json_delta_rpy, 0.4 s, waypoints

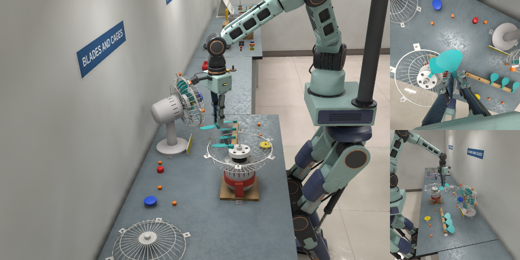R 461 242 251, 1 -1 -100, 58 -82 1, 11. Base. Camera 376 1495 863, 12 -88 -46, -99 -11 -6

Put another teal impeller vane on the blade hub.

{"arm": {"position": {"x": -50.3, "y": 95.2, "z": -10.0}, "rotation": {"roll": 0.2, "pitch": 0.2, "yaw": 15.1}, "grip": 0.00}}
